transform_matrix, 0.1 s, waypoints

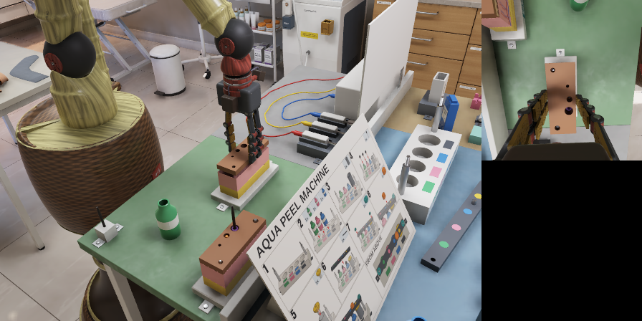R 509 -80 996, 0 0 -100, -94 35 0, 55. Base. Camera 743 -865 1569, -24 77 -60, 97 24 -7
matrix: -0.349 -0.937 -0.002 0.509 -0.937 0.349 -0.002 -0.080 0.002 0.001 -1.000 0.996; gripper: 0.055
base: 0.000 0.000 0.000

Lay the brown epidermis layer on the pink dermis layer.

matrix: -0.348 -0.938 0.001 0.509 -0.938 0.348 -0.002 -0.080 0.002 -0.002 -1.000 0.988; gripper: 0.045
base: 0.001 -0.001 0.000
